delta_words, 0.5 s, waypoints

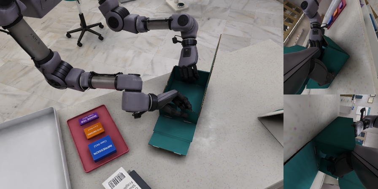R 126 686 492, 79 45 -41, 45 2 89, 0, tips 12 40 124, 21 52 124, 5 52 125, -11 51 121, -29 49 110. L 173 697 696, 33 91 -26, 46 8 88, 12, tips 15 -37 122, 22 -64 125, 5 -63 124, -12 -63 120, -32 -64 109. Base. Camera 1487, -5 75 66, 100 6 0

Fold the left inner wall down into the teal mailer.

R left 4 down 8 away 2 tipnear 1 tipright 2t506528486i499482491m500493495r500497498l500500500 L left 3 near 2 tipaway 0 close 11t504477490i499512496m500503499r500502500l500500500
